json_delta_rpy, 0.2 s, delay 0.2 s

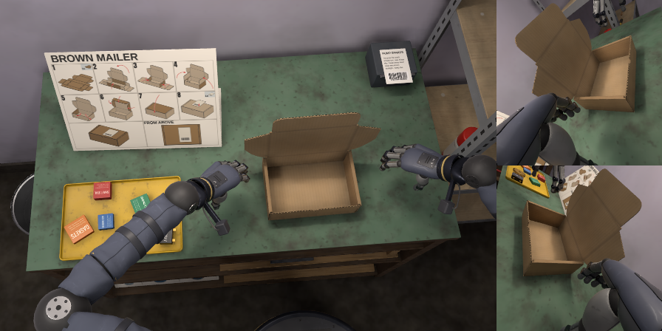R 523 -221 123, 6 7 -100, 63 77 9, 81, tips 15 -1 124, 21 95 125, 4 95 125, -13 96 122, -28 96 107. L 517 210 123, 5 -6 -100, -65 76 -8, 86, tips 15 3 125, 21 -98 126, 4 -97 125, -12 -98 122, -28 -98 105. Base. Camera 145 201 1266, 36 -3 -93, -8 -100 0

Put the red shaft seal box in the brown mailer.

{"right": {"grip": 0.85}, "left": {"grip": 1.00, "thumb": {"thumb_x": -0.1, "thumb_y": 3.8, "thumb_z": -0.5}, "index": {"index_x": 1.6, "index_y": -3.4, "index_z": -0.6}, "middle": {"middle_x": 1.6, "middle_y": -4.8, "middle_z": 0.0}, "ring": {"ring_x": 2.0, "ring_y": 37.5, "ring_z": -38.0}, "little": {"little_x": 5.7, "little_y": 44.1, "little_z": -23.0}}}
